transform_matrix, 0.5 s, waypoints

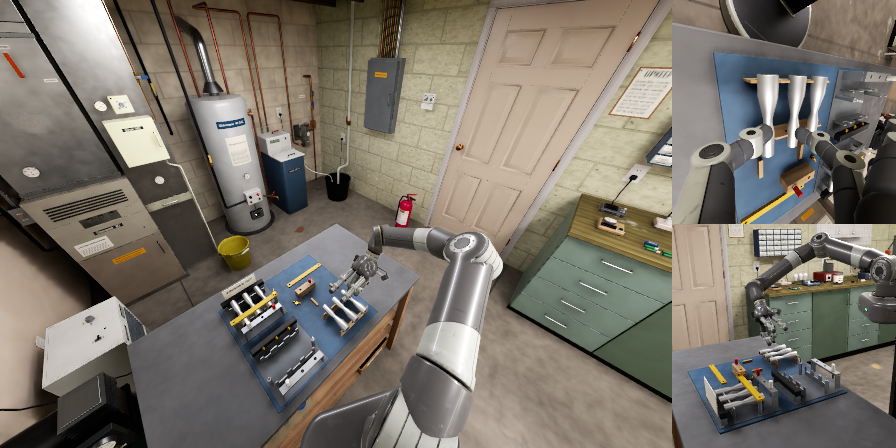R 571 -90 101, -27 48 -84, -41 73 55, 29, tips 0 -27 176, 30 125 157, 0 25 178, -30 125 157. Base. Camera 24 134 924, 77 -20 -61, -26 -97 0
matrix: -0.874 -0.407 -0.267 0.571 -0.487 0.733 0.476 -0.090 0.002 0.545 -0.838 0.101; gripper: 0.029; thumb: 0.000 -0.027 0.176; index: 0.030 0.125 0.157; middle: 0.000 0.025 0.178; ring: -0.030 0.125 0.157
base: 0.000 0.000 0.000

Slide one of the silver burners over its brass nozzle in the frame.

matrix: -0.874 -0.410 -0.262 0.569 -0.486 0.734 0.474 -0.090 -0.002 0.542 -0.840 0.066; index: 0.030 0.125 0.156; ring: -0.030 0.125 0.156
